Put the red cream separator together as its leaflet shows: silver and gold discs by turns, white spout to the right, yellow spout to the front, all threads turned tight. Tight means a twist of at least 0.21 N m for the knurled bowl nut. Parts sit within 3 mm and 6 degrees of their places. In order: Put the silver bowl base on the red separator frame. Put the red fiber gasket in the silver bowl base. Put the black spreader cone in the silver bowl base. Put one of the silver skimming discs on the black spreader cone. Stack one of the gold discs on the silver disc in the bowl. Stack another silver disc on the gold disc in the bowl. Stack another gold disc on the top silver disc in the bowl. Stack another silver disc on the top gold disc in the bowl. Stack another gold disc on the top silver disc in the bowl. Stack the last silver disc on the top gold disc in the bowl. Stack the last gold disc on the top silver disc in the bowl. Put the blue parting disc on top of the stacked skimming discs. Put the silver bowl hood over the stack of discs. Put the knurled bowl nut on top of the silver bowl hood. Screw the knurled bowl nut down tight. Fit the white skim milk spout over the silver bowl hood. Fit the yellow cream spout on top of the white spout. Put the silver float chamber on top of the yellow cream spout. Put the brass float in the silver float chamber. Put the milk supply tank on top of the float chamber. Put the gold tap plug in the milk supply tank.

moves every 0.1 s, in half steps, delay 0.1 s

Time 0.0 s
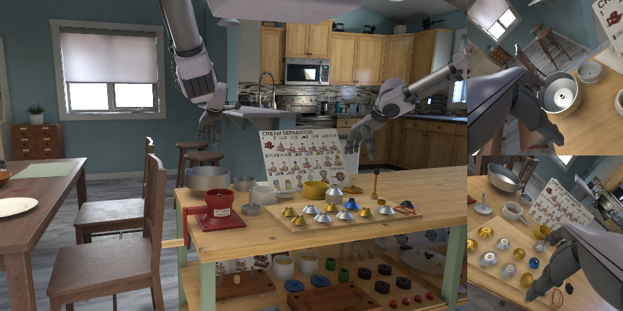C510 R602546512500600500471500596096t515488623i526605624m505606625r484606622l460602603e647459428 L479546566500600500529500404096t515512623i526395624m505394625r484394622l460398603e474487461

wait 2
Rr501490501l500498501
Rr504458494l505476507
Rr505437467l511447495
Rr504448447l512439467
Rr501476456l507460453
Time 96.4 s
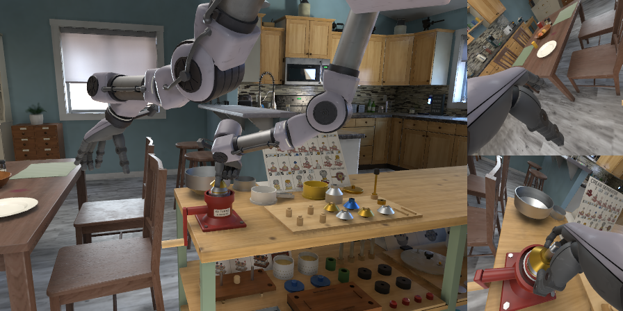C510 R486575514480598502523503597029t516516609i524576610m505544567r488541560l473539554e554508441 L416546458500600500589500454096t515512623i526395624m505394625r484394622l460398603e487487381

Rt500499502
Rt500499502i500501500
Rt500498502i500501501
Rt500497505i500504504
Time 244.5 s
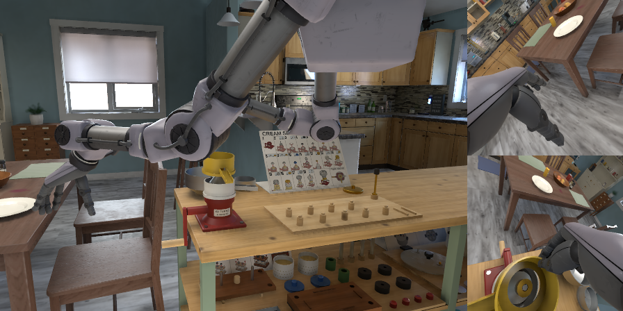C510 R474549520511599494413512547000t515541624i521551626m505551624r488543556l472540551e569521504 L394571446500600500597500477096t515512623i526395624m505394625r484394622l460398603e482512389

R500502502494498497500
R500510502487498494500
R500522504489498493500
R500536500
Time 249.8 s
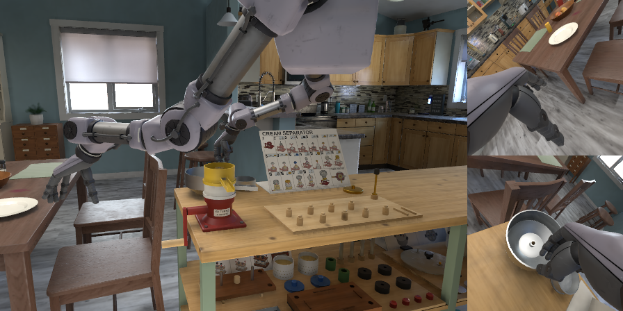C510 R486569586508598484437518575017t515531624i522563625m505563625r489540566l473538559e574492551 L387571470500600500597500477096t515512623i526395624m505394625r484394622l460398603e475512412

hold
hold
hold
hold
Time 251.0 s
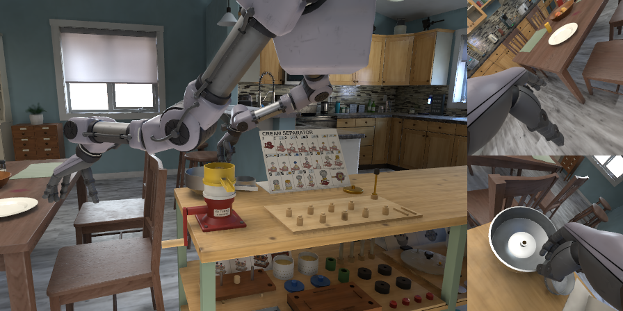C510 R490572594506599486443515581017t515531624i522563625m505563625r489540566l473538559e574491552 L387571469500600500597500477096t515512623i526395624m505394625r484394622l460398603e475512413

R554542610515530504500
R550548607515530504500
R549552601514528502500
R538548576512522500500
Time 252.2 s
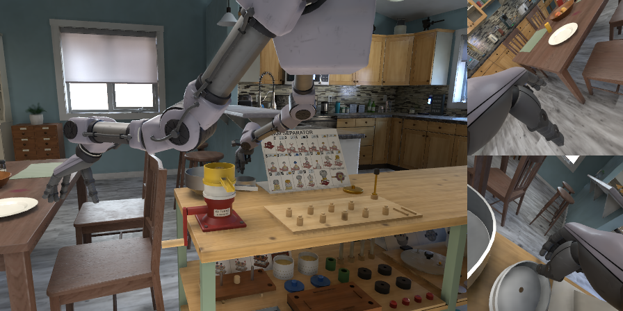C510 R507588628500600500471500596017t515531624i522563625m505563625r489540566l473538559e559507545 L387571469500600500597500477096t515512623i526395624m505394625r484394622l460398603e475512413

R502538500
R500550498
R498538498
hold
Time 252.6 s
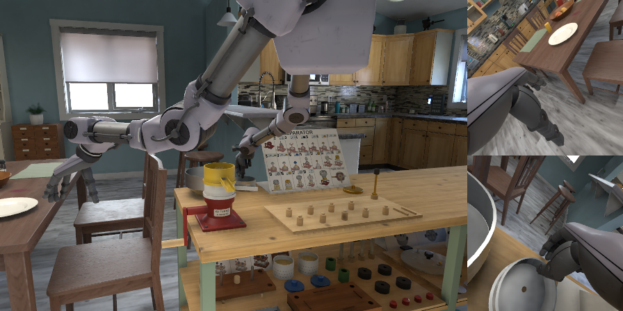C510 R507595628500600500471500596017t515531624i522563625m505563625r489540566l473538559e552511542 L387571469500600500597500477096t515512623i526395624m505394625r484394622l460398603e475512413

hold
Rt500501500i500498500m500498500
Rt500504500i500495500m500495500
Rm500495500
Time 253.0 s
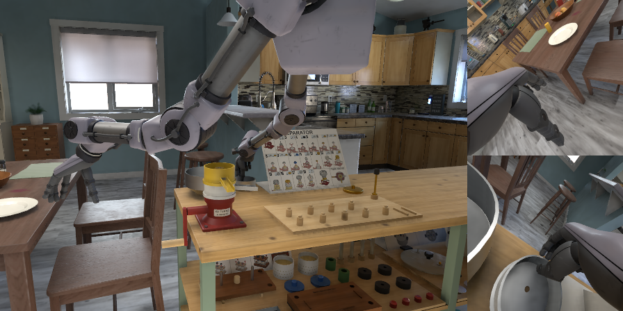C510 R507597628500600500471500596016t515531624i522563625m505562625r489540566l473538559e550512541 L387571469500600500597500477096t515512623i526395624m505394625r484394622l460398603e475512413

Rt500504500i500495500m500495500
Rt500504500i500495500m500495500
Ri500495500m500495500
Rt500504500i499494500m500494500
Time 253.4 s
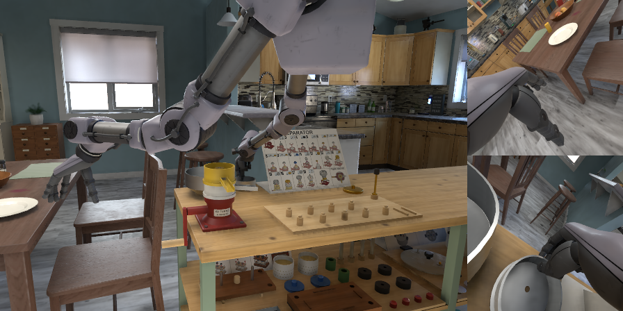C510 R507597628500600500471500596006t515536624i521557626m505556626r489540566l473538559e550512541 L387571469500600500597500477096t515512623i526395624m505394625r484394622l460398603e475512413

Rt500504500
Rt500504500m500499499
Rt501506498i500496498m500496498
Rt502519492i499490495m500490494r500500497l500500498
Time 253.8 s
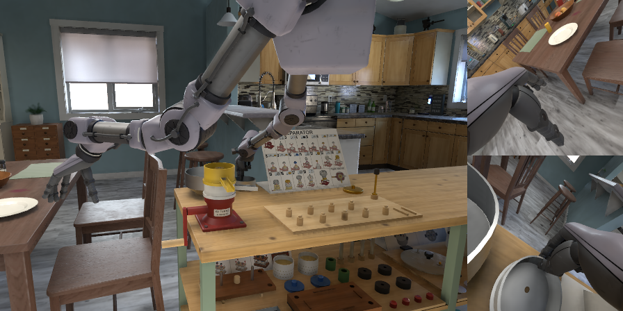C510 R507597628500600500471500596000t515539625i521552626m505552626r489540566l473538559e550512541 L387571469500600500597500477096t515512623i526395624m505394625r484394622l460398603e475512413

Rt504529485i499484492m500485491
Rt505531483i499484492m500484490r500500497l500500497
R500496500t505530484i499483492m500485491r500500497
R500480502494500501500r500500497l500500498
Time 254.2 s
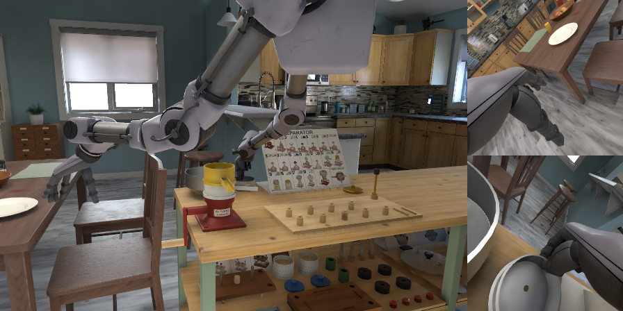C510 R507597628500600500471500596000t515541623i521552625m505551625r489540563l473538557e550512541 L387571469500600500597500477096t515512623i526395624m505394625r484394622l460398603e475512413

R499460508490498501500l500500498
R484442530490492501500m500486492r500500497l500500498
R464432553494486501500
R440420566498478500500r500501497l500501498
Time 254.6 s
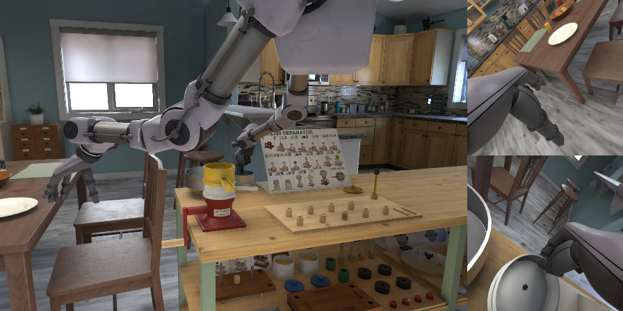C510 R505589632500600495468505595000t515541623i521552625m505550624r489540559l473538554e553508545 L387571469500600500597500477096t515512623i526395624m505394625r484394622l460398603e475512413

R427410560500474500500
R424404522500474500500
R429404479500478500500i499482492r500501499l500501498
R445420432500486498500
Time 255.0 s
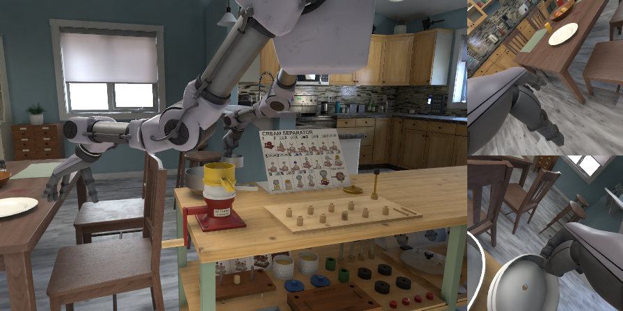C510 R490570640500600495452504588000t515541623i521552625m505550625r488541557l473539553e541500552 L386570469500600500597500477096t515512623i526395624m505394625r484394622l460398603e475512413

R456432405
R465444385r500501499l500501499
R472452376498502500500
R480460370498506500500
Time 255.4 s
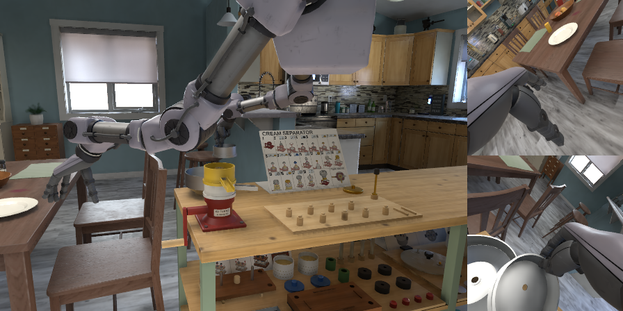C510 R481556621501600496449504586000t515541623i521552625m505550625r488542556l472540551e559493556 L387571469500600500597500477096t515512623i526395624m505394625r484394622l460398603e475512413

R485464365496508500500
R489468364496510500500
R491470362496512500500
R495474362496512500500
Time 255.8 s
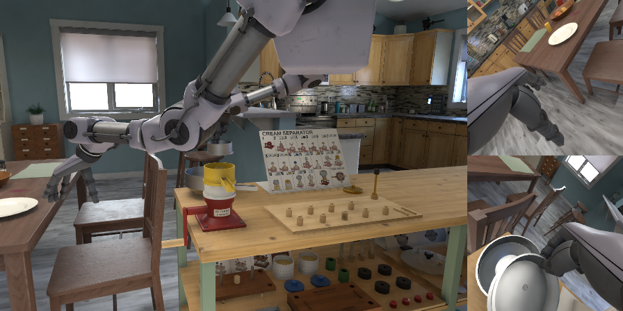C510 R478549594501600496454504589000t515541623i521552625m505550625r488543556l472540550e568479560 L387571469500600500597500477096t515512623i526395624m505394625r484394622l460398603e475512413

R497476363498512500500
R500478369498512500500
R498482371498512500500
R500486375498512500500
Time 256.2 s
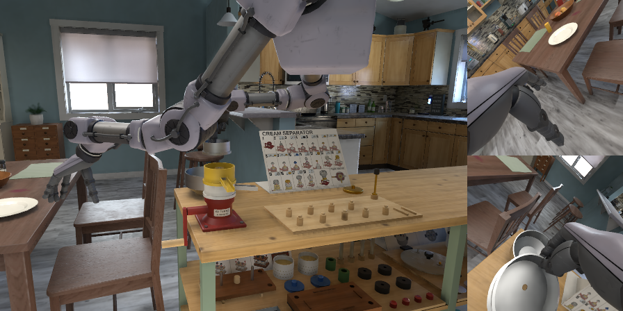C510 R477544567500600496462504592000t515541623i521552625m505550624r488543556l472540550e571497550 L387571469500600500597500477096t515512623i526395624m505394625r484394622l460398603e475512413

R502488373498514500500
R504492387498512498500
R505496409498510498500
R505500441
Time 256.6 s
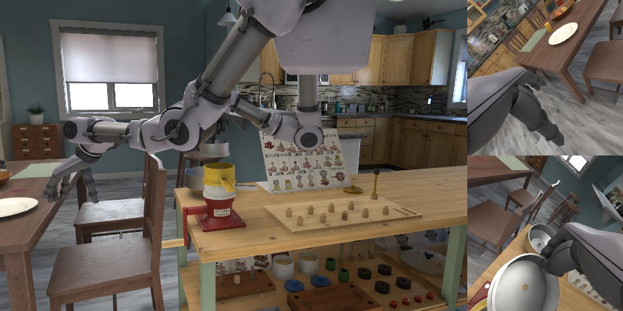C510 R477541543499600495469505595000t515541623i521552625m505550625r488543556l472540550e558529512 L387571469500600500597500477096t515512623i526395624m505394625r484394622l460398603e475512413

R503502473500504498500t505530484i499482491m500487493
hold
hold
hold
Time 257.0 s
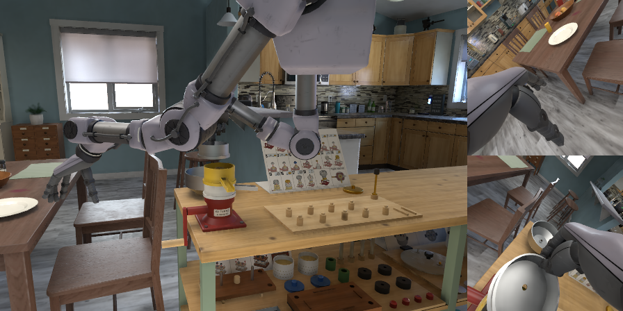C510 R478542538500600495471505596000t515541624i521551625m505550625r488543556l472540550e552534496 L387571469500600500597500477096t515512623i526395624m505394625r484394622l460398603e475512413

B498504500
B492514500
B485525500
B483529499
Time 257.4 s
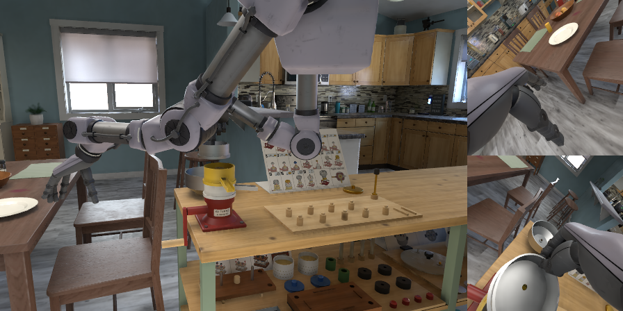C510 R479541535500600495471505596000t515541624i521551625m505550625r488543556l472540550e553534494 L387570466500600500597500477096t515512623i526395624m505394625r484394622l460398603e475512410

B487522499
hold
hold
hold
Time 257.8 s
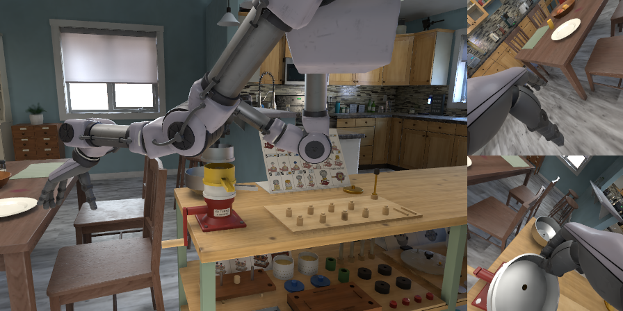C510 R482542526500600495471505596000t515541624i521551625m505550625r488543556l472540550e556534484 L391571457500600500597500477096t515512623i526395624m505394625r484394622l460398603e478512400

hold
hold
hold
hold
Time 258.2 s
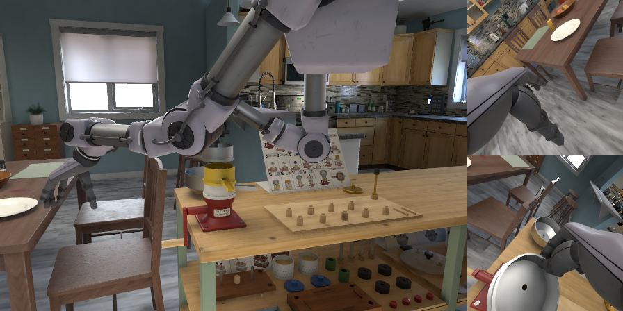C510 R482542527500600495471505596000t515541624i521551625m505550625r488543556l472540550e556534484 L390571458500600500597500477096t515512623i526395624m505394625r484394622l460398603e478512401

hold
R506504501502500500500
R510508503
R510518501502500500500
R504526500
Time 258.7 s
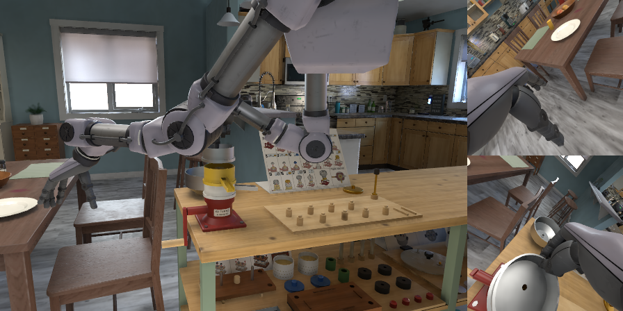C510 R483543527500600496471504596000t515541624i521551625m505550625r488543556l472540550e558533484 L390571458500600500597500477096t515512623i526395624m505394625r484394622l460398603e478512401

R500532498
R500528500
R500516500
hold
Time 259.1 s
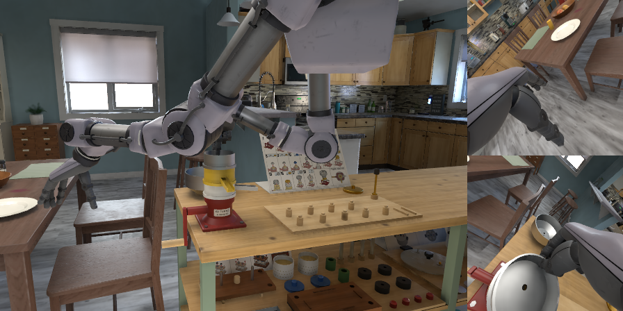C510 R483548527500600496471503596000t515541624i521551625m505550625r488543556l472540550e561533482 L390571458500600500597500477096t515512623i526395624m505394625r484394622l460398603e478512401

hold
R500502500t504524489i499486494m500491495
Rt501508497i500495498m500497498
Rt500499500i500501500m500501500
hold
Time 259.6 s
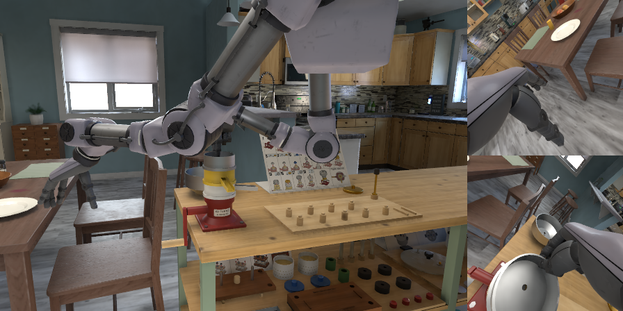C510 R483549527500600496471503596000t515540624i521552625m505550625r488543556l472540550e562533482 L390571458500600500597500477096t515512623i526395624m505394625r484394622l460398603e478512401

Ri500501500m500501500
Rt500500499i500501500m500501500
Rt500498500i500503500m500503500
Rt500493500i501509500m500509500r500499503l500499503
Rt500491501m500510500r500499505l500499504
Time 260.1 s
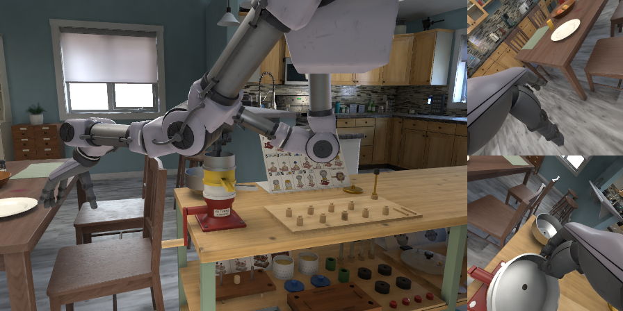C510 R483549527500600496471504596000t515538623i521554626m505552625r488543556l472540550e562533482 L390571458500600500597500477096t515512623i526395624m505394625r484394622l460398603e478512401

Rt500494501i501506500m500507500r500499505l500499504
Rt500498500r500499506l500499505
Rt500501500r500499505l500499504
Rr500499504l500499504
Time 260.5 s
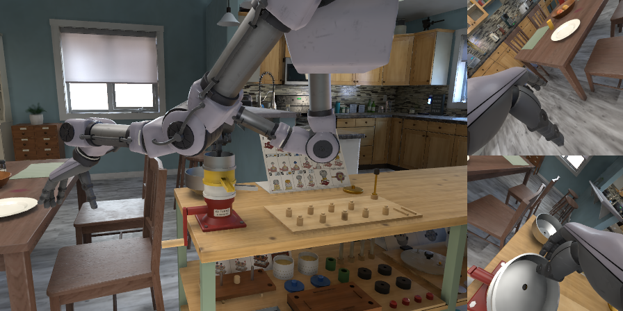C510 R483549527500600496471504596016t515531624i522562625m505562625r489541562l473539556e562533482 L390571458500600500597500477096t515512623i526395624m505394625r484394622l460398603e478512401

hold
Rr500500501
Rr500500501
hold
R500494500
R500468500
R494440503500498500500t500498500i500501500m500502500
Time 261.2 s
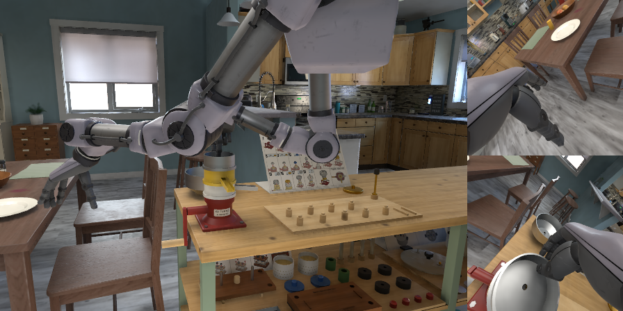C510 R483549527500600496471504596016t515532624i522562625m505562625r489540566l473538559e562533482 L390571458500600500597500477096t515512623i526395624m505394625r484394622l460398603e478512401

R468430518502488500500t500495500i500505500m500506500
R440438536502478500500t500492500i501508500m500508500
R412446553502468500500
R395452564502460500500
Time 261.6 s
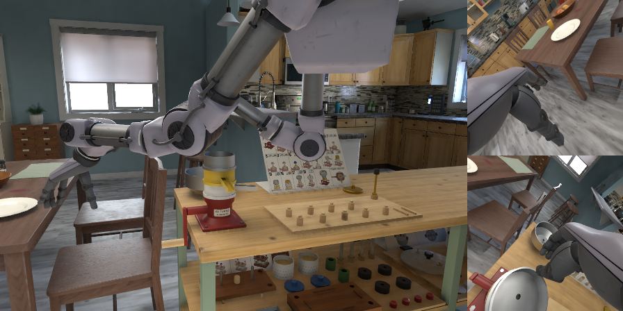C510 R477537530500600497464503593024t515528624i522567625m505567625r489540566l473538559e552533491 L390571458500600500597500477096t515512623i526395624m505394625r484394622l460398603e478512401

R385458567502456500500
R385460567500456502500
R387462565500458502500
R389462566502458502500
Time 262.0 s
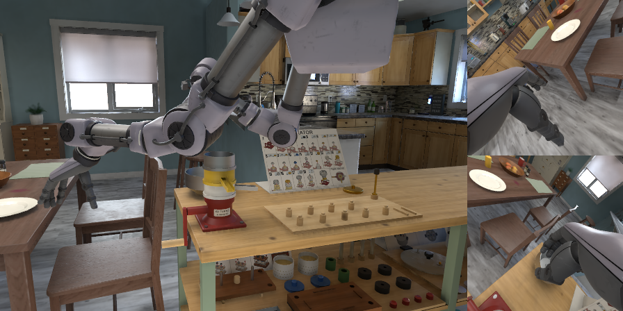C510 R455528544501600498438503579032t515524624i523571625m505570625r489540566l473538559e536525511 L390571458500600500597500477096t515512623i526395624m505394625r484394622l460398603e478512401

R385462567502456504500
R389464564502458504500
R412478551502466504500
R436490536502476504500
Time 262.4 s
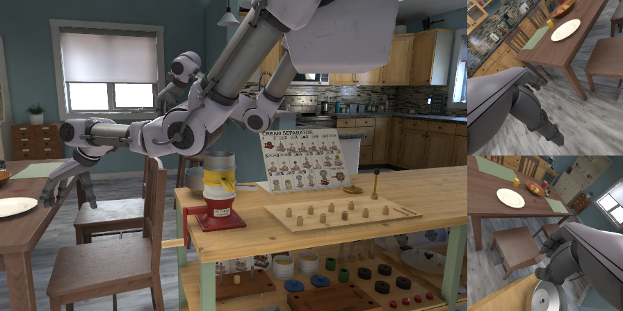C510 R435521556501600499420502560032t515524624i523571625m505570625r489540566l473538559e517514519 L390571458500600500597500477096t515512623i526395624m505394625r484394622l460398603e478512401

R466500518
R487502506502496502500
hold
hold
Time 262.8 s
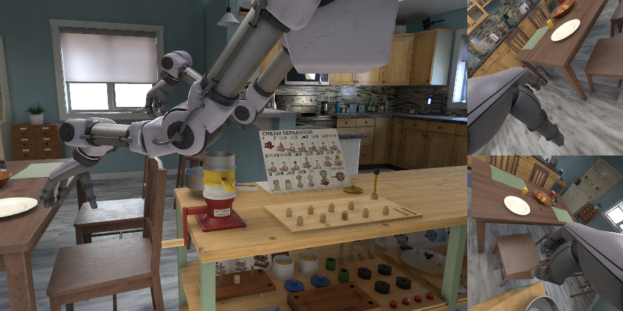C510 R424518563500600500412500548032t515524624i523571625m505570625r489540566l473538559e509509520 L390571458500600500597500477096t515512623i526395624m505394625r484394622l460398603e478512401

B501499500
B505492500
B511480500
B516471500
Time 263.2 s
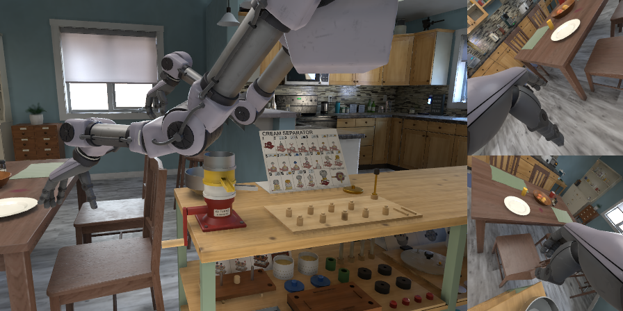C510 R424519563500600500412500548032t515524624i523571625m505570625r489540566l473538559e509509521 L390571458500600500597500477096t515512623i526395624m505394625r484394622l460398603e478512402

B516471500
B510483500
hold
hold
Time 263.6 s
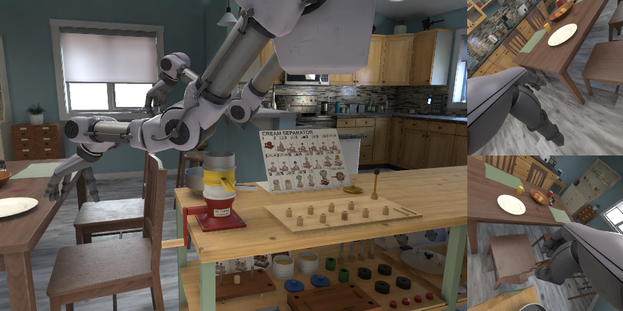C510 R420518576500600501412500548032t515524624i523571625m505570625r489540566l473538559e506509532 L386570471500600500597500477096t515512623i526395624m505394625r484394622l460398603e475512414

hold
hold
hold
hold
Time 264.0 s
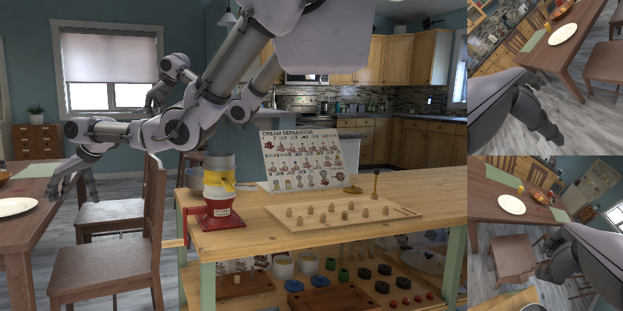C510 R420518575500600500412500548032t515524624i523571625m505570625r489540566l473538559e506509532 L387571470500600500597500477096t515512623i526395624m505394625r484394622l460398603e475512413

hold
hold
R521512503500512500500
R543526509500524500500
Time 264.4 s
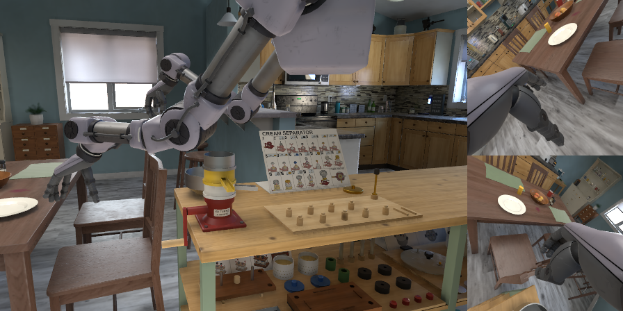C510 R420518575500600500412500548032t515524624i523571625m505570625r489540566l473538559e506509532 L387571470500600500597500477096t515512623i526395624m505394625r484394622l460398603e475512413

R574546515500540500500
R595556520500554500500
R608562523500560500500
R610562522500560500500
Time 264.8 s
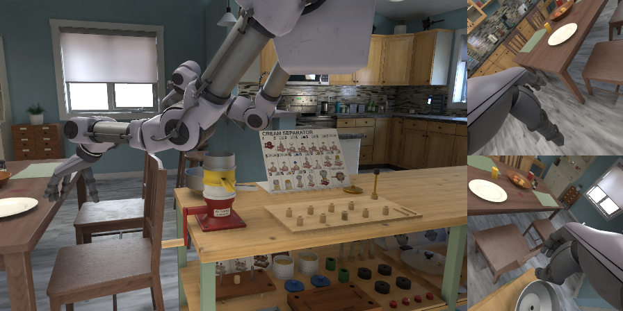C510 R437528578500600500431500573032t515524624i523571625m505570625r489540566l473538559e520515533 L387571470500600500597500477096t515512623i526395624m505394625r484394622l460398603e475512413

R612560522500560500500
R612560522500562498500
R610558522500560498500
R612558522500560500500
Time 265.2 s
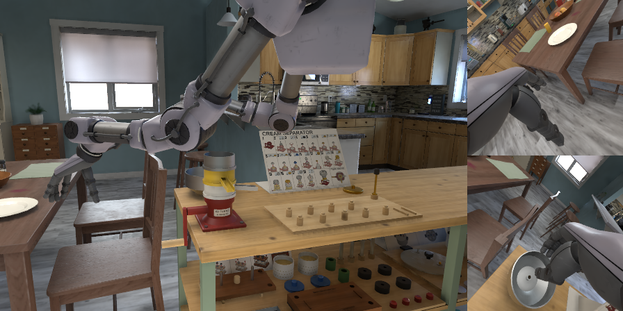C510 R459540582500600500468500595032t515524624i523571625m505570625r489540566l473538559e541517536 L387571470500600500597500477096t515512623i526395624m505394625r484394622l460398603e475512413

R616556522500558500500
R616554522498556500500
R616554522498556498500
R618554521500556498500
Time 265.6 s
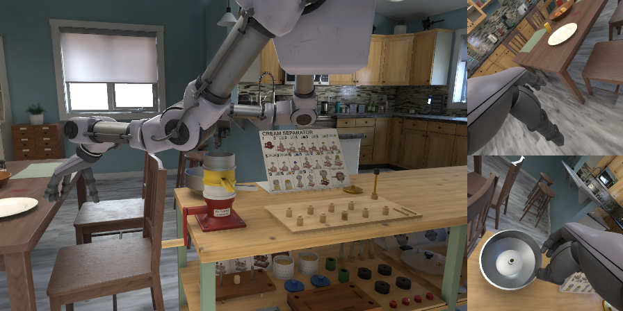C510 R483552586500600500509500600032t515524624i523571625m505570625r489540566l473538559e560512540 L387571470500600500597500477096t515512623i526395624m505394625r484394622l460398603e475512413

R617554520500554500500
R620552521500552500500
R622550523500550500500
R620548521500548500500
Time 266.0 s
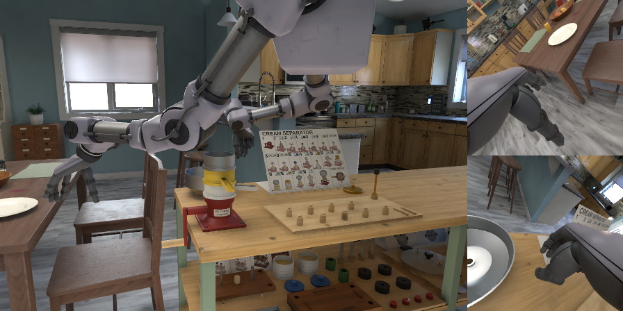C510 R508563591500600500545500589032t515524624i523571625m505570625r489540566l473538559e574499547 L387571470500600500597500477096t515512623i526395624m505394625r484394622l460398603e475512413

R619546519498546498500
R624546521498544498500
R626544520500542500500
R627542518500540500500
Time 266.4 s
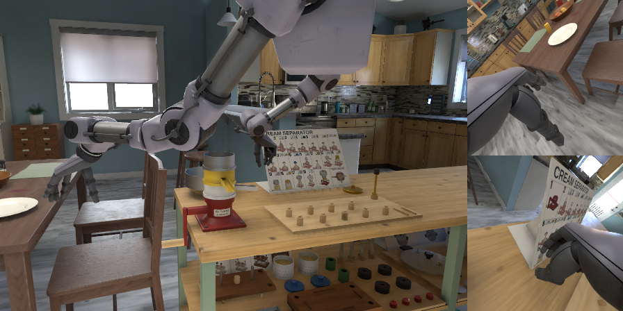C510 R533573595500600500571500570032t515524624i523571625m505570625r489540566l473538559e580481555 L387571470500600500597500477096t515512623i526395624m505394625r484394622l460398603e475512413

R625540519498536500500
R628538520498532498500
R630536520500530498500
R631534516500526498500
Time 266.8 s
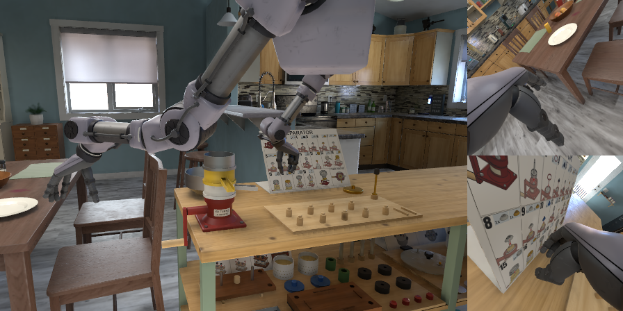C510 R559581598500600500586500551032t515524624i523571625m505570625r489540566l473538559e581470558 L387571470500600500597500477096t515512623i526395624m505394625r484394622l460398603e475512413

R631532516500520500500
R633528516500516500500
R633526516500512500500
R633522516
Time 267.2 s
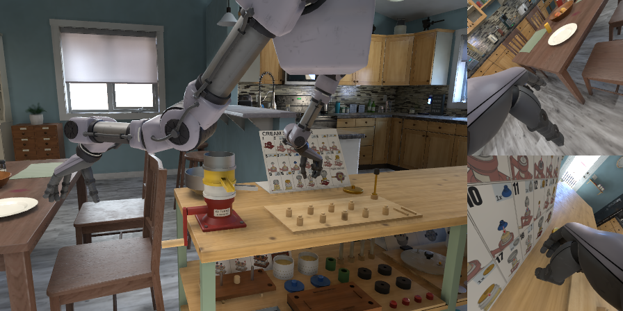C510 R586588601499600499593501538032t515524624i523571625m505570625r489540566l473538559e589472554 L387571470500600500597500477096t515512623i526395624m505394625r484394622l460398603e475512413

R635518513502500498500
R636512511502494498500
R632508510502486500500
R628502510500478500500
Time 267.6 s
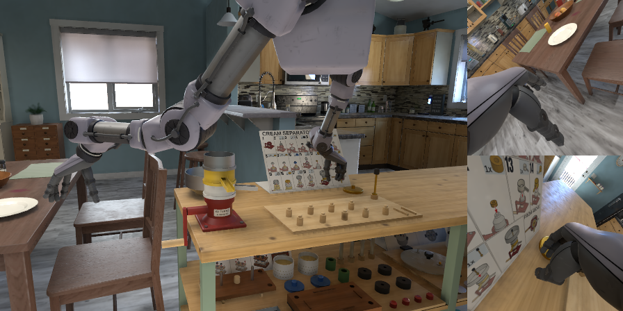C510 R614591604500600500592500539032t515524624i523571625m505570625r489540566l473538559e597477545 L387571470500600500597500477096t515512623i526395624m505394625r484394622l460398603e475512413

R608500507500476500500
R575500503502480500500
R536502501502488500500
hold
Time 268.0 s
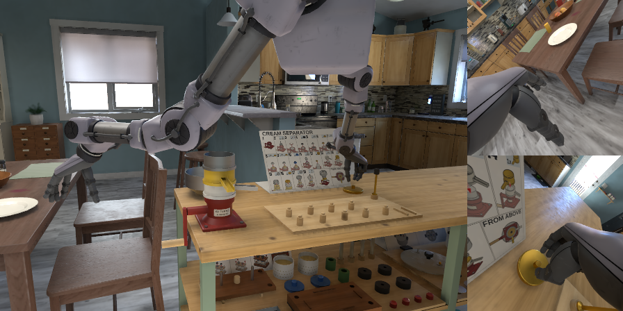C510 R634591605500600500586501552032t515524624i523571625m505570625r489540566l473538559e603482538 L387571470500600500597500477096t515512623i526395624m505394625r484394622l460398603e475512413

hold
hold
R500510500
R500520500
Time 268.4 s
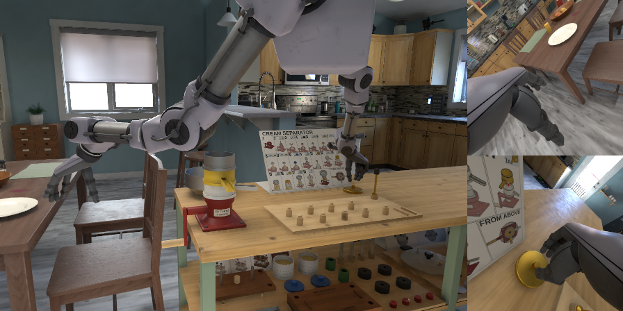C510 R634592605500600500585500552032t515524624i523571625m505570625r489540566l473538559e603482537 L387571470500600500597500477096t515512623i526395624m505394625r484394622l460398603e475512413

R498536498
R498544498
R498534498
hold
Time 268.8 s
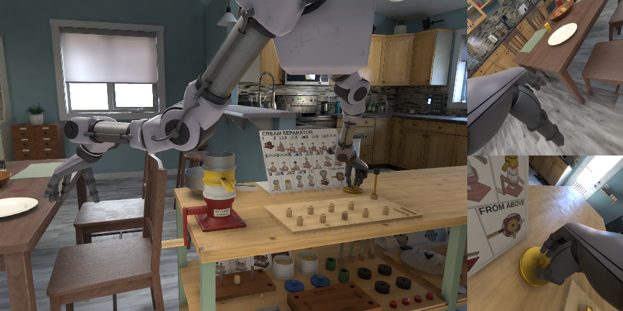C510 R634599605499600500585501552032t515524624i523571625m505570625r489540566l473538559e599492534 L387571470500600500597500477096t515512623i526395624m505394625r484394622l460398603e475512413

R502500502
Rt500502500i500498500m500499500
Rt500506500i499494500m500495500
hold
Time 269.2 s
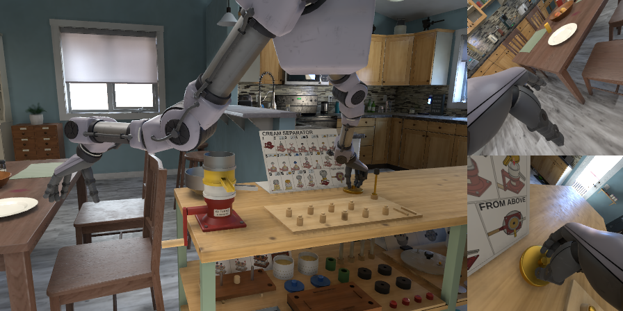C510 R634600605500600500585500552030t515525624i522570625m505569625r489540566l473538559e597495533 L387571470500600500597500477096t515512623i526395624m505394625r484394622l460398603e475512413

Rt500505500i499494500m500495500
Rt500504500i499494500m500495500
Rt500504500i499494500m500495500
Rt500504500i499494500m500495500
